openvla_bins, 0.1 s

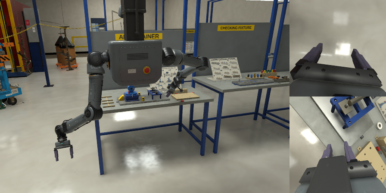R 235 -22 2008, -38 63 68, 22 -65 73, 40. L -585 449 1434, 16 98 -10, -98 15 -14, 94. Base. Camera 1456, -2 -95 -31

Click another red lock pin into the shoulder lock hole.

147 129 130 122 121 115 109 128 128 128 128 128 128 255 128 128 128
